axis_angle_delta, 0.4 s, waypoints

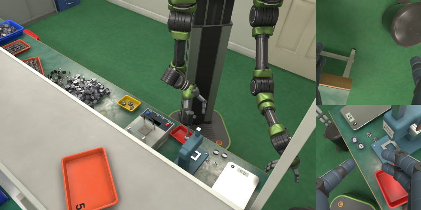R 453 -177 208, 65 29 -70, 32 -94 -9, 39, tips 0 -29 145, 12 28 147, -12 28 147. L 716 222 -15, 4 -1 -100, 54 84 1, 126, tips 0 75 145, 12 -74 147, -12 -74 147. Camera 1343 -483 1201, -70 8 -71, 11 99 0

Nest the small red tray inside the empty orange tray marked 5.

right position: -3.7 -2.9 -11.5; rotation: -0.93 -0.15 0.33 28.9; gripper: 4.0; thumb: 0.0 0.0 0.0; index: 0.0 0.0 0.0; middle: 0.0 0.0 0.0
left position: 0.0 0.0 0.0
